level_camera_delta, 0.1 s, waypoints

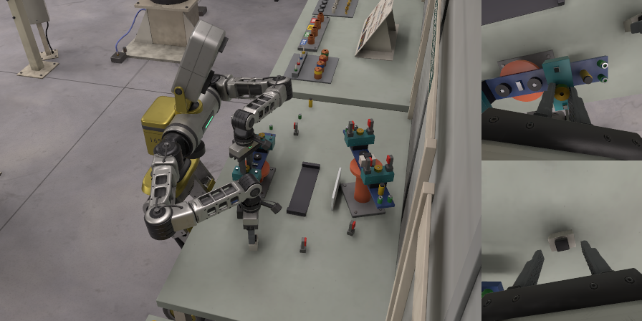R -30 1292 1164, 0 100 0, -6 0 -100, 66. L -44 1203 1387, 0 100 0, -67 0 -74, 23. Base. Camera 2206, -3 64 76, 100 5 0

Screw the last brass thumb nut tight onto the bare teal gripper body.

R500500500 L501499500500583500477 B500500500
